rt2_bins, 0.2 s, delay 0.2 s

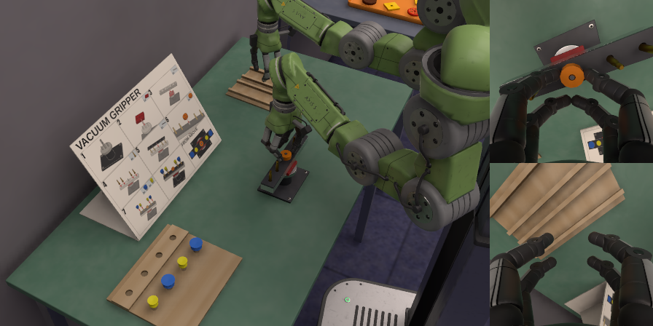R 526 -410 130, 0 0 -100, -61 79 0, 43, tips 18 -30 146, 18 29 146, -18 30 146, -18 -29 146. L 408 -102 111, 0 0 -100, 58 81 0, 27, tips 21 22 146, 18 -22 147, -18 -7 142, -18 8 142. Base. Camera 227 949 1130, 18 -68 -71, -97 -26 0

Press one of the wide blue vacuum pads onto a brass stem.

0 128 128 128 128 128 128 169 128 128 128 128 128 128 128 128 128 128 128 128 128 128 128 128 128 128 187 127 126 128 128 129 128 128 124 129 128 132 129 128 128 128
